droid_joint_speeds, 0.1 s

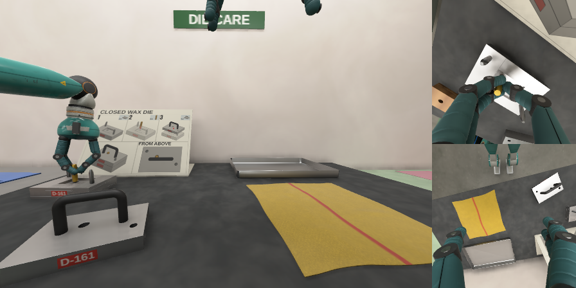R joints 134 40 -62 75 114 -115 -15, 440 -12 356, 0 0 -100, 0 100 0, 126, tips 0 -75 146, 12 74 147, -12 74 147. L joints 81 75 -53 66 -92 100 -40, 537 477 60, -11 2 -99, 64 -76 -9, 0, tips 0 6 144, 12 -5 145, -12 -5 145. Torso joints 435. Base. Camera 194 15 176, 98 16 -10, 16 -99 0

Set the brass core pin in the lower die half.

[0.00, 0.00, 0.00, 0.00, 0.00, 0.00, 0.00, 0.00, 0.000, 0.000, 0.000, 0.000, 0.000, 0.000, 0.000, 0.000, 0.000, -0.05, 0.06, 0.03, 0.12, 0.00, -0.08, 0.05, 1.00, 0.000, 0.000, 0.000, 0.000, 0.000, 0.000, 0.000, 0.000, 0.000, 0.000, 0.000, 0.000, 0.00]
